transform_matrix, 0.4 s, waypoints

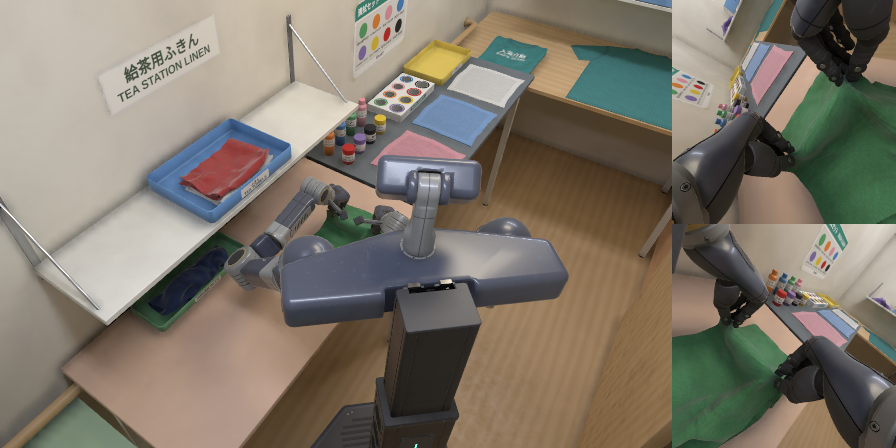R 504 -28 75, 23 14 -96, 96 -18 20, 0, tips 16 40 124, 22 52 126, 2 49 126, -13 47 122, -27 49 109. L 595 88 76, 22 11 -97, -62 79 -4, 0, tips 16 -37 126, 23 -51 126, 3 -52 126, -13 -47 121, -28 -49 109. Base. Camera -608 246 1279, 69 -9 -72, -13 -99 0
right matrix: 0.148 0.962 0.230 0.504 0.974 -0.182 0.135 -0.028 0.172 0.204 -0.964 0.075; gripper: 0.000; thumb: 0.016 0.040 0.124; index: 0.022 0.052 0.126; middle: 0.002 0.049 0.126; ring: -0.013 0.047 0.122; little: -0.027 0.049 0.109
left matrix: -0.757 -0.617 0.215 0.595 -0.608 0.786 0.115 0.088 -0.240 -0.044 -0.970 0.076; gripper: 0.000; thumb: 0.016 -0.037 0.126; index: 0.023 -0.051 0.126; middle: 0.003 -0.052 0.126; ring: -0.013 -0.047 0.121; little: -0.028 -0.049 0.109
base: 0.000 0.000 0.000

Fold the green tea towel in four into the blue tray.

right matrix: 0.218 0.965 0.147 0.505 0.970 -0.231 0.078 -0.027 0.109 0.126 -0.986 0.056; thumb: 0.019 0.069 0.111; index: 0.019 0.033 0.118; middle: 0.005 0.039 0.121; ring: -0.013 0.048 0.122
left matrix: -0.816 -0.561 0.138 0.597 -0.558 0.828 0.062 0.088 -0.149 -0.027 -0.988 0.064; thumb: 0.018 -0.071 0.110; index: 0.019 -0.033 0.119; middle: 0.005 -0.042 0.121; ring: -0.013 -0.046 0.121; little: -0.028 -0.050 0.109
